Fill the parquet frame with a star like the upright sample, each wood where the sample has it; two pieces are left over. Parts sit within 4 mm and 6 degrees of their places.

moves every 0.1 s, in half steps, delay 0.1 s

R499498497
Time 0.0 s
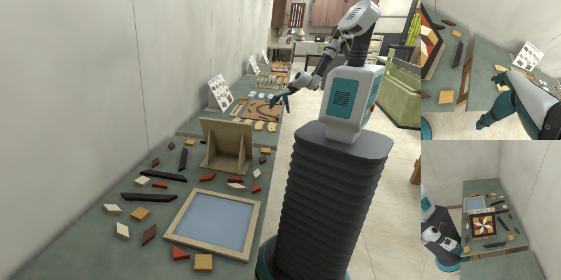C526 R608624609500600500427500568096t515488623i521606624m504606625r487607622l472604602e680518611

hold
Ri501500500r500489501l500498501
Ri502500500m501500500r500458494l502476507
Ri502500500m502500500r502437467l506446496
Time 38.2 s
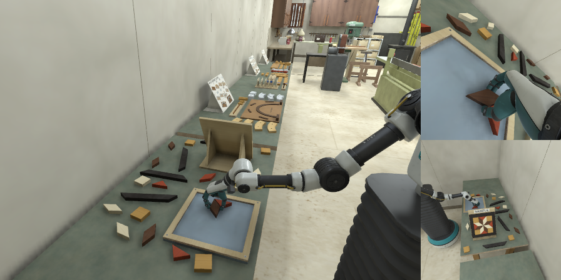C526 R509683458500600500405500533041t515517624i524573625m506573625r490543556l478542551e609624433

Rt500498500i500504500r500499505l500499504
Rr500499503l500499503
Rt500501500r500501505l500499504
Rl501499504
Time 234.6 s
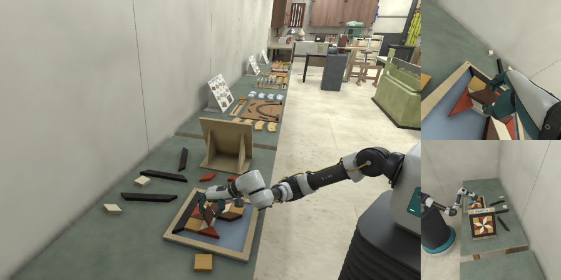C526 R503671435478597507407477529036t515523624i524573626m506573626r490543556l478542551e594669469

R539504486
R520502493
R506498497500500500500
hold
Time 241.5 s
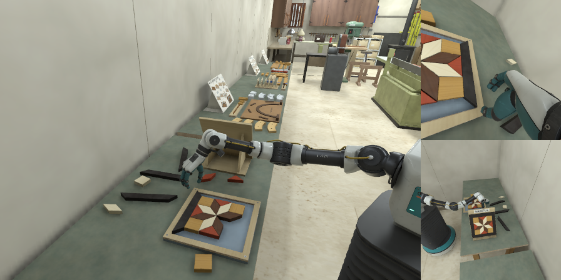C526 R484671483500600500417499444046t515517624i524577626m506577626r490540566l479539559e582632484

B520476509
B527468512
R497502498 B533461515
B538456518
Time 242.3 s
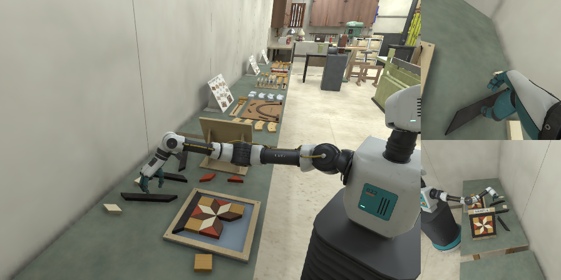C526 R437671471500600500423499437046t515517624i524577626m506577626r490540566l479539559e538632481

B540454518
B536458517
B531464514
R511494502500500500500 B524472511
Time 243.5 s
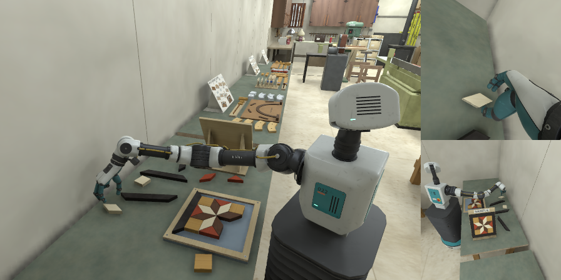C526 R400671458500600500428500431046t515517624i524577626m506577626r490540566l479539559e495632475

R505494499
hold
hold
hold
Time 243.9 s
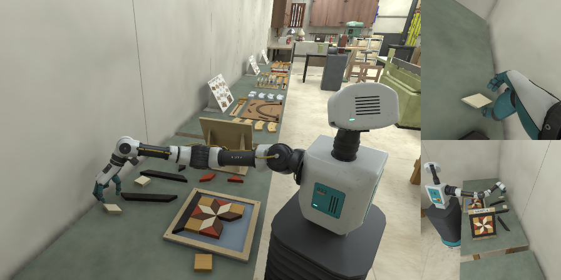C526 R399671458500600500427500431046t515517624i524577626m506577626r490540566l479539559e495632475

hold
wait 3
R506528497t500497500i500502500m500502500
R506558497
R506570497t500498500
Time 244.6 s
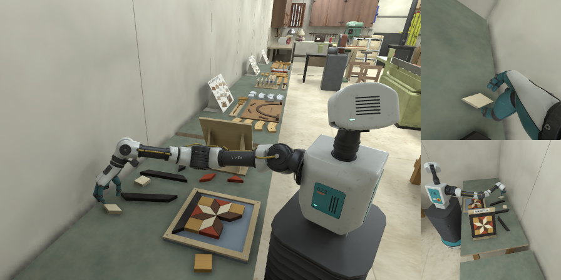C526 R400675458500600500427500431048t515515624i524578626m507578626r490540566l479539559e495633474

R504554500
R505530499
R507512500
hold
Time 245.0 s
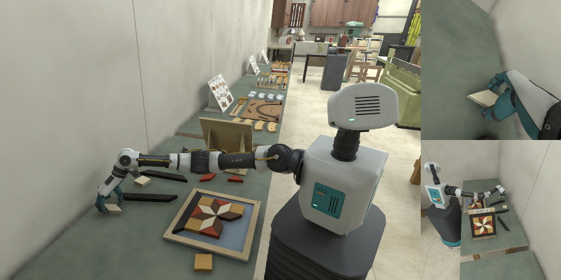C526 R399685458500600500427500431050t515514624i524579626m507579626r490540566l479539559e496637473

hold
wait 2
Rt500506500i500495500m500494500
hold
Ri500494500m500494500
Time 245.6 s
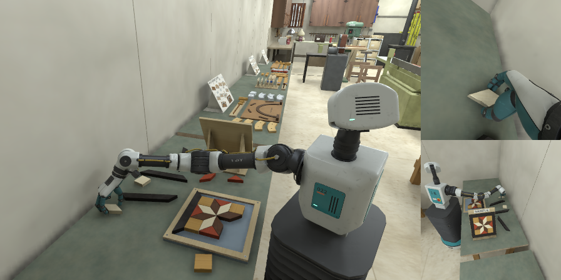C526 R399685458500600500427500431048t515515625i524578626m507578626r490540566l479539559e496637473

Rt500505500i500494500m500495500
hold
Ri499498499m500498499
Rt501509498i499496499m500496498r500500498l500500498
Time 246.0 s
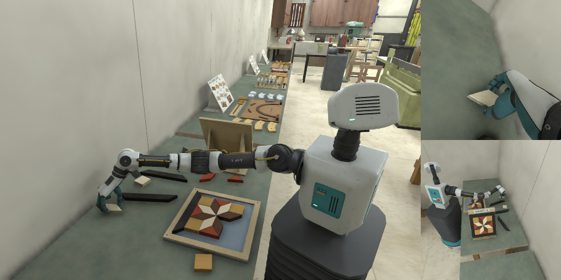C526 R399685458500600500428500431038t515520625i524572626m507572626r490540566l479539559e496637473

Rt501515496i499494498m500494497r500500497
Rt501515497l501500497
Rt501515497i499492499m499492498r500500497
Rr500500497l501500498
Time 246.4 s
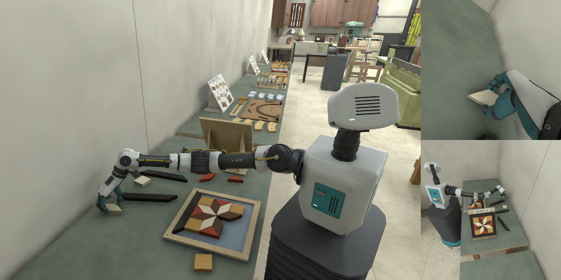C526 R399685458500600500427500431036t515521624i524572625m507572625r490540563l479539557e496637473

Rl500500498
R505488499r500500497l500500498
R507478500
R506460497r500501497l500501498
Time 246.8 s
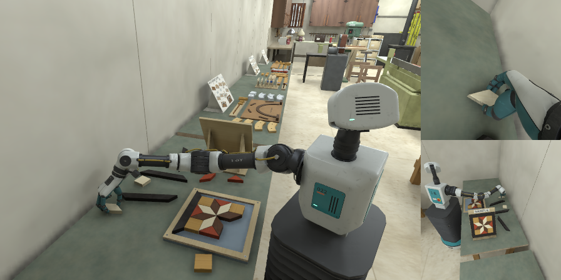C526 R399684458500600500428500431036t515521624i523572626m506571625r490540559l479539554e496637473

R507442492
R508432470
R513434438499498502500r499501499l500501499
R520446412498496503500
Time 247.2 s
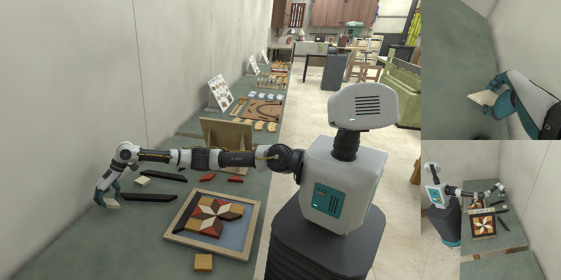C526 R400676456500600500427500431036t515521624i523572626m506571625r490541557l479540553e496635474

R528462398498494503500
R533478396495494504500r500501499l500501499
R542488397492492505500
R551496398492492505500
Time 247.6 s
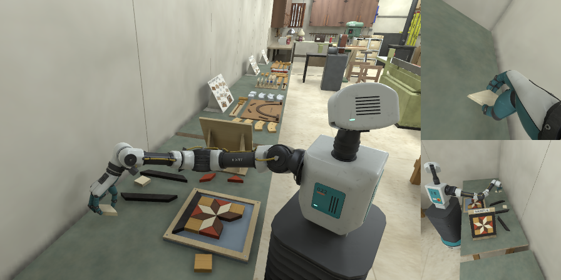C526 R404668434497600498430497428036t515521624i523572626m506571625r490542556l478542551e497636475

R558500402492490505500
R563502405491488507500
R567502410490488508500
R572504413490488508500
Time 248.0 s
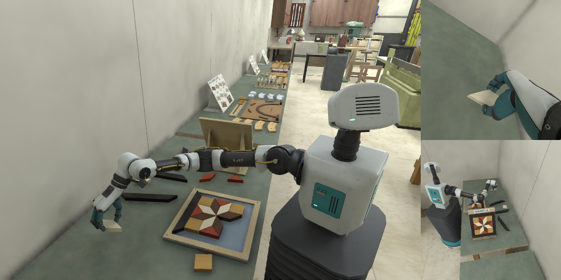C526 R415669415493600493436490424036t515521624i523572626m506571625r490542556l478542551e500638479

R575506416490486508500
R580508419490486506500
R582510423488486505500t500515497i500492498m500493498r500501500
R577508432490486506500
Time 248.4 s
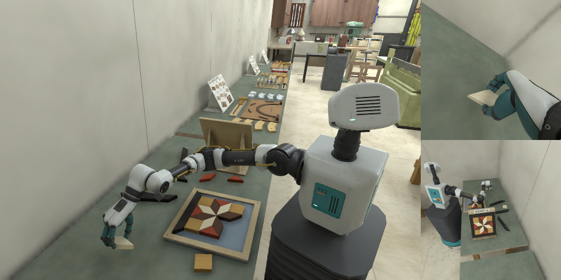C526 R428670400490599487442483420036t515521624i523572626m506571625r490542556l478542551e502639483

R564506447490488506500
R545502464494492503500
R525502482496496502500
R510498492
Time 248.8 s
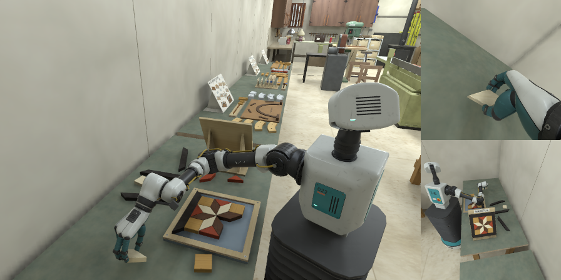C526 R441672388488597480450476417036t514521624i524571625m506571625r490543556l478542551e504642484

hold
R503496499
hold
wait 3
R499496502
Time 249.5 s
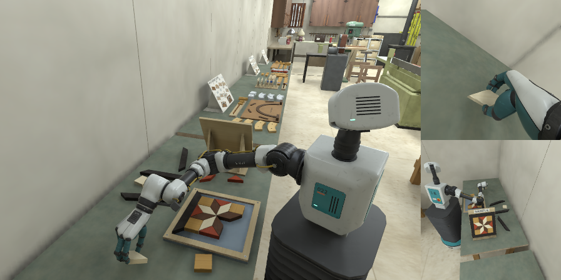C526 R441672388487597479450475417036t514521624i524571625m506571625r490543556l478542551e505644484

hold
R500496500
hold
hold
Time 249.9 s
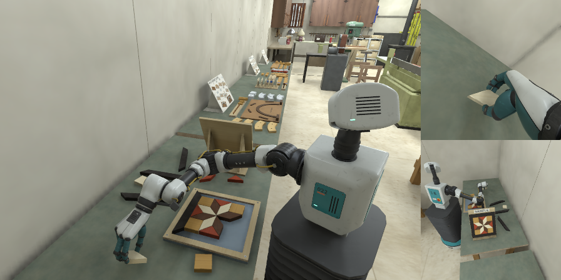C526 R441673388487597479450475417036t514521624i524571625m506571625r490543556l478542551e505644484

hold
B499502498
B496507491
B491516480
Rt502515497 B487525469
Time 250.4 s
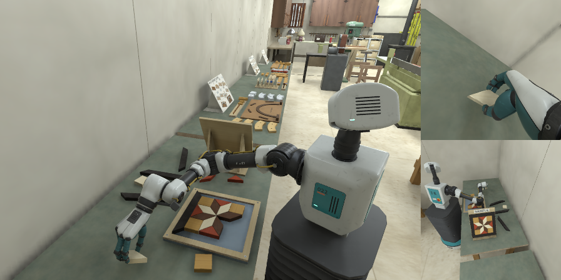C526 R441673389487597479449476417036t514521624i524571625m506571625r490543556l478542551e507644484

B483534459
B479542450
B476548442
B474553436
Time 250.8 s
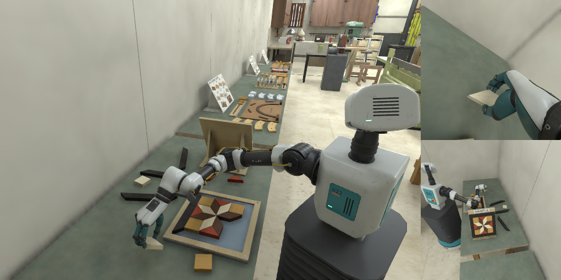C526 R452672402485597481442476423036t514521624i524571625m506571625r490543556l478542551e530644492

B473556432
B472558429
B472558430
B472558431
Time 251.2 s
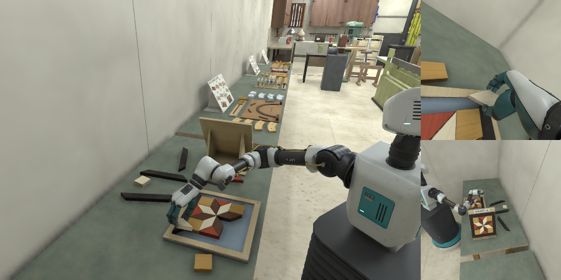C526 R480672428481597484426475437036t515521624i524571625m506571625r490543556l478542551e570644498

B474554434
B476550439
B478544446
B481537455
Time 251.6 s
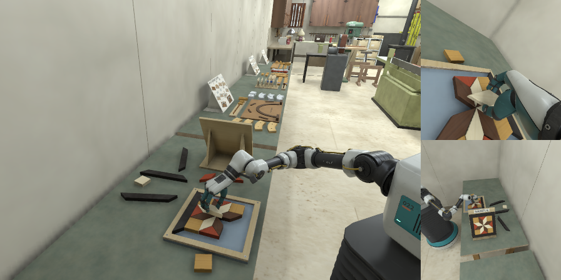C526 R509672445478597488416475453036t515521624i524571625m506571625r490543556l478542551e611644497

B485529465
B490520476
B494511486
hold
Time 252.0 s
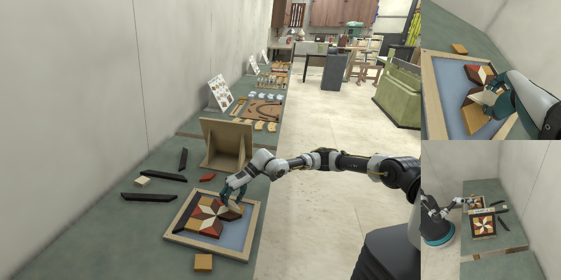C526 R525672452477597491411475462036t515521624i524571625m506571625r490543556l478542551e634644492

hold
hold
hold
hold
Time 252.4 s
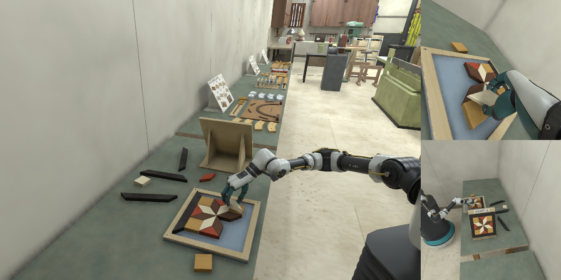C526 R527673453477597491410476463036t515521624i524571625m506571625r490543556l478542551e635644492

hold
hold
hold
R501492491
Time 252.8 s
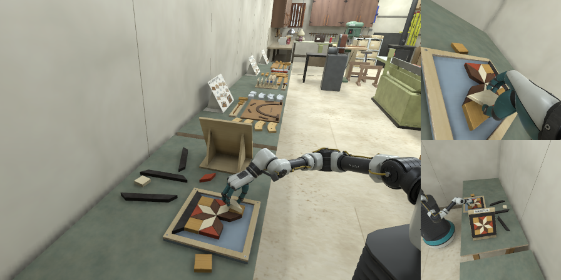C526 R527673453477597491410475463036t515521624i524571625m506571625r490543556l478542551e635644492

R501488479499498502500
R498488464498496503500
R496492451500494504500
R494496436499494506500
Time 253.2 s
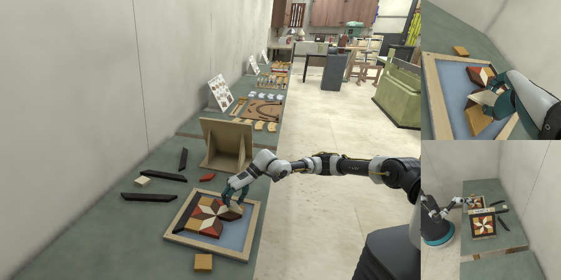C526 R527671448476597490411474462036t515521624i524571625m506571625r490543556l478542551e634648489

R493500426497492505500
R492502430497492505500
R495502446498494503500
R499500469
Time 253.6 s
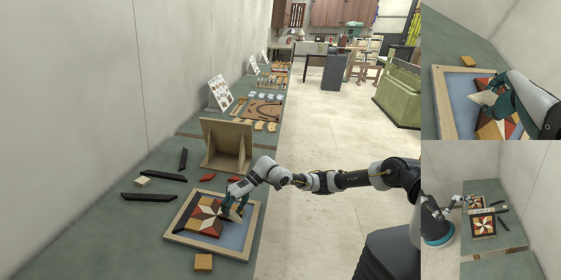C526 R525672437474596487414471458036t515521624i524571625m506571625r490543556l478542551e628665476

R502498485499498502500
hold
hold
hold
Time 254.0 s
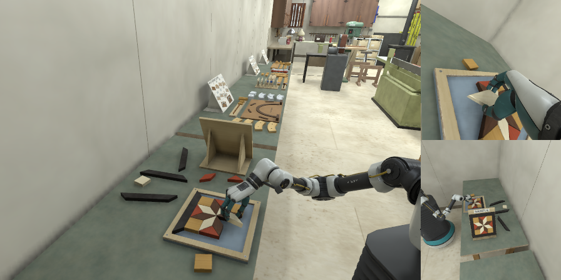C526 R524672432473595486415469457036t515521624i524571625m506571625r490543556l478542551e627669471

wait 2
R498508499503502499500
R497520498
R497528498
R500528500
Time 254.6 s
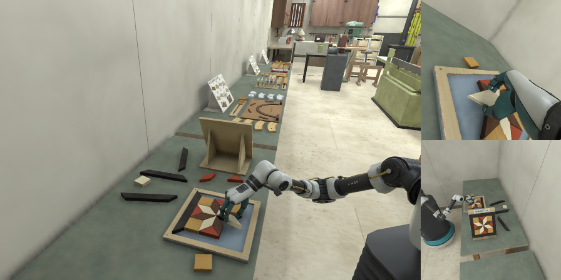C526 R524675432473595487415470457036t515521624i524571625m506571625r490543556l478542551e626670469

R497522505
R493516508
R490508508
R492504505
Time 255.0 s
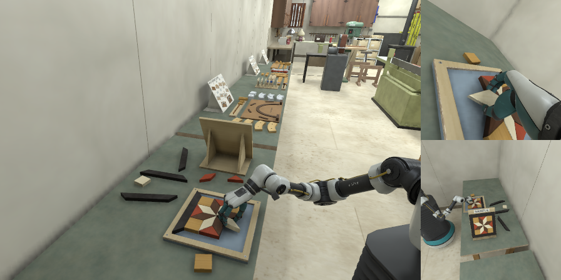C526 R523680434473596487415470457036t515521624i524571625m506571625r490543556l478542551e628672468

R496498502
hold
hold
hold
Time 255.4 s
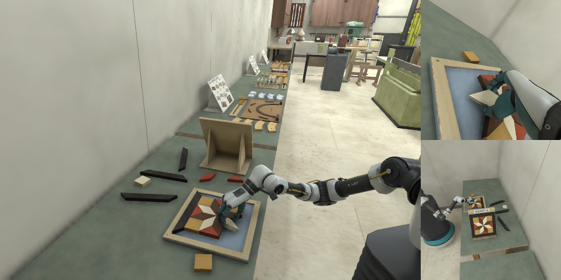C526 R521681434473596487415470457036t515521624i524571625m506571625r490543556l478542551e627672468

Rt501508499i499496499m500497499
Rt501500500i500499500m500499500
Rt500498500i500502500m500502500
Rt500496500i500504500m500504500
Ri500504500m500504500
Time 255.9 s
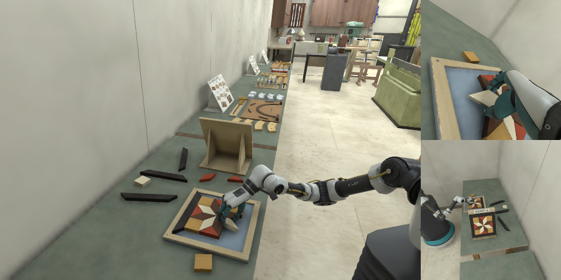C526 R521681434473595487415470457038t515519624i524572625m506572625r490543556l478542551e627672468

Ri500504500m500504500r500500501l500500501
Ri500502500m500502500r500498503l501498503
Rr500497504l501497504
R501496498r500500505l500499504
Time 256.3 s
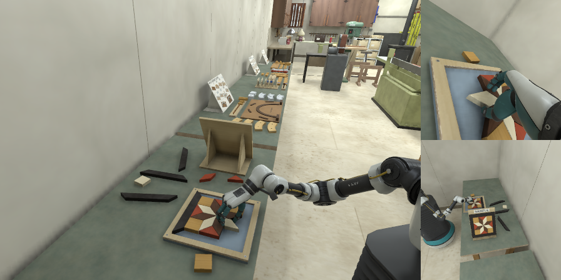C526 R522681434473595487415470457046t515516624i524577625m506577625r490542557l478542552e627672468

Rr500499503l500500503
R499496497t500501500r500500502l500500503
R498496496r500500502
R498492496r500500502l500500502
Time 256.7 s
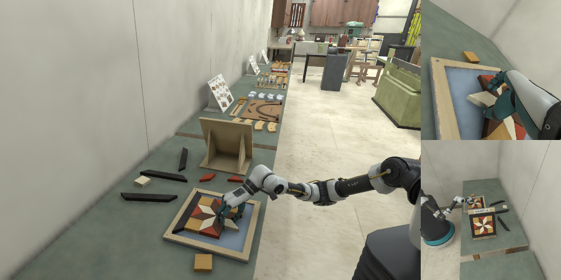C526 R521681434473595487415470457046t515516624i524577625m506577625r490541562l478540557e627672467

R501486498r500500502
R503476499r500500502l501500501
R503468499r500500502
R496460486502504497500
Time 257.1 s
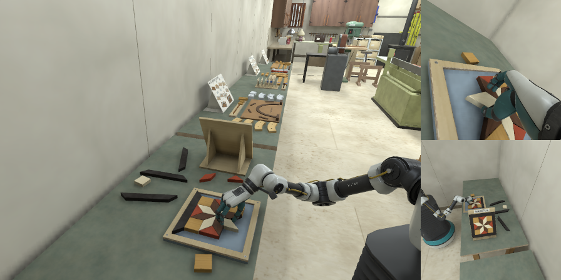C526 R521679434473596487415470457045t515517624i524577625m506577625r490541565l478540559e626672467

R484454468503510495500l500499501
R470456445503518490500
R461464428505524487500
R455474415506528482500
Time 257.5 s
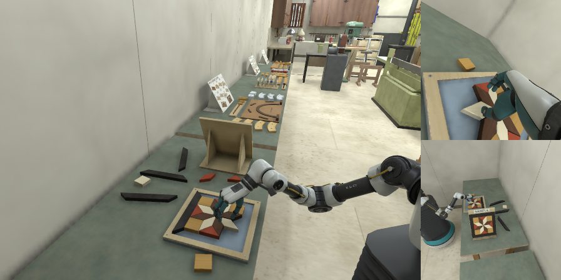C526 R518671429476597490411474462045t515517624i524577625m506577625r490541566l479539560e617674455

R450484403506530482500
R445494396505534480500
R443502392505534480500
R444506398505534480500
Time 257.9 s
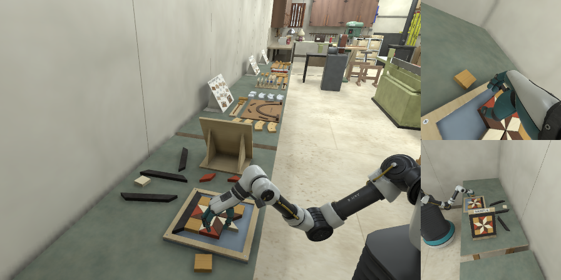C526 R508669412487599496403486481045t515517624i524577625m506577625r490541566l479539560e601672419

R455510415505528484500
R468508437503520488500
R482506464501512494500
R493500484
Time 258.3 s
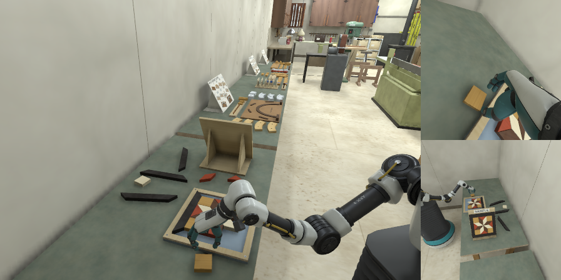C526 R499671394499600500400499499045t515517624i524577625m506577625r490541566l479539560e594660399

hold
R501496498
hold
hold
hold
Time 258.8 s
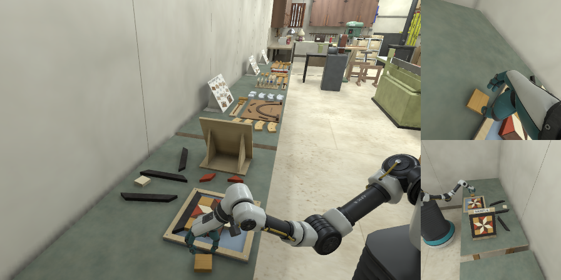C526 R498671392500600500400500502045t515517624i524577625m506577625r490541566l479539560e593659397

R501506498t500493500i500507500m500507500
R501518498t500489500i500511500m500511500
R503526499
R503524499
R503522499
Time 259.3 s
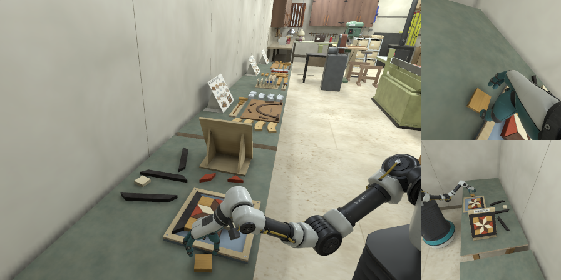C526 R498675392500600500400500502064t515508625i524587626m506587625r490541566l479539560e594660398

R503524499
R503534499
R503540499
R503532499
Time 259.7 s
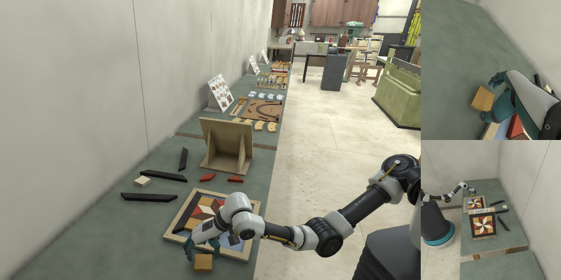C526 R498679392500600500400500502067t515506624i524588625m506588625r490541566l479539560e596662398

R501514498
hold
hold
hold
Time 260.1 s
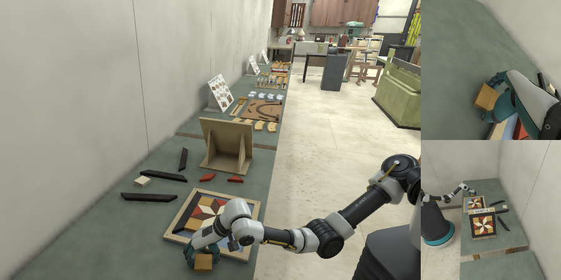C526 R498685392500600500400500502067t515506624i524588625m506588625r490541566l479539560e597664398

Rt500505500i500490500m500495500
hold
Rt500505500i500495500m500495500
Rt500504500i500499500m500495500
Rt500499500m500495500
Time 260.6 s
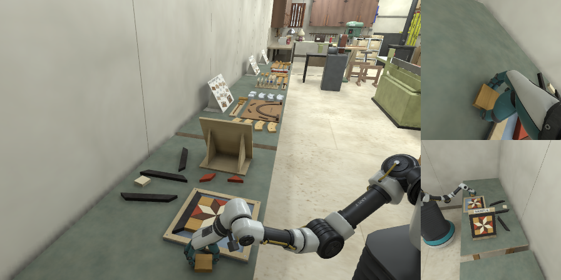C526 R498685392500600500400500502057t515510624i524580626m506583625r490541566l479539560e597664398

Rt500504500i499496500m500498500r500500499l500500499
Rt501510499i499493499m500497499r500500497l501500497
Rt501516499i499493499m500496499
Rr500500497l501501497
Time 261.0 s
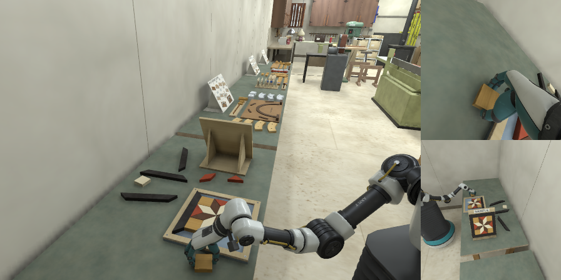C526 R498685392500600500400500502054t515511624i524579625m506580625r490541564l479539558e597664398

Rt501516498i499491499m500493498r500500497l501501497
Ri499490499
Rm500493499r500500497l500500498
R503490499l500500498
R503480499r500501497l500500498
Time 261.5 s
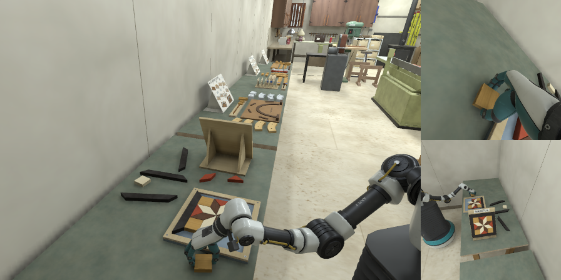C526 R498685392500600500400500502053t515512624i524579625m506579625r490540560l479540555e597664398

R504462500500502500500
R508446502r499501498l500501498
R520438517501506505500
R542440539501514510500
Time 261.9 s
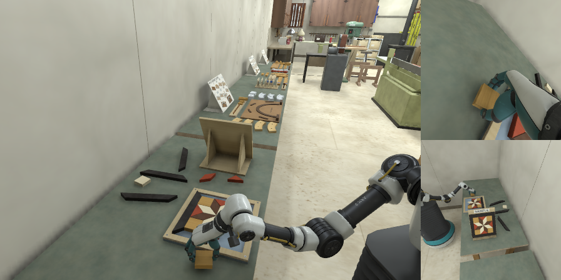C526 R498679393500600500400500502053t515512624i524579625m506579625r490541558l479540552e596662398

R563454558501520514500r500501499l500501499
R573470569503522515500
R577490573504524516500
R577502571504524516500
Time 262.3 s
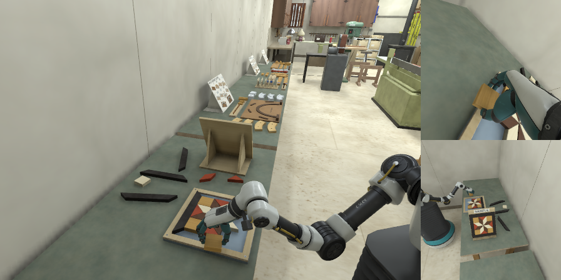C526 R508670403491600501401491514053t515512624i524579625m506579625r490542556l478541551e601670401

R569508564504522516500
R557508552505518512500
R540506535505514508500
R520502517502508504500
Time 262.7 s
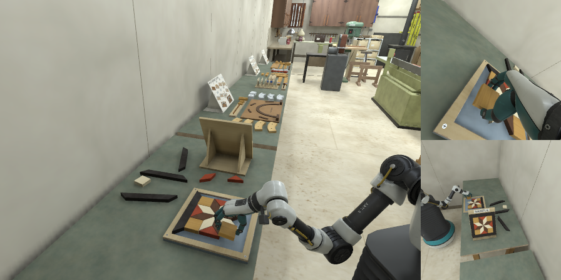C526 R520671415481598505406480527053t515512624i524579625m506579625r490542556l478542551e613681407

R509500505
hold
hold
hold
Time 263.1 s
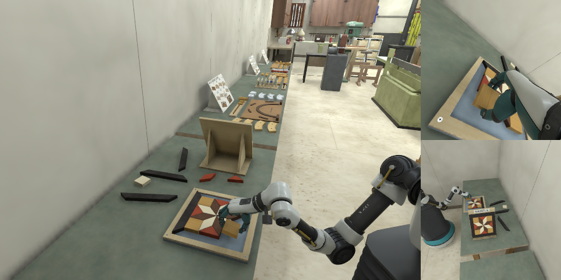C526 R523672419479598507407478531053t515512624i524579625m506579625r490542556l478542551e616683408

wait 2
R500506500498500499500
R499516502499502497500
R501526503
R502528501
